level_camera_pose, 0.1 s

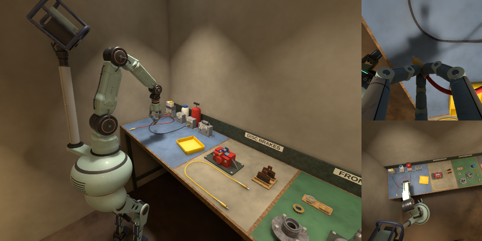R -194 535 1198, -4 100 4, 98 5 -19, 6, tips 0 -11 143, 11 4 144, -10 4 144. Base. Camera 1534, 0 41 91, 100 0 0
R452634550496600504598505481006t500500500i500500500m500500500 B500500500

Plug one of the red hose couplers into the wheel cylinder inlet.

R458632550505599512593499464000t500507496i483493489m517494489
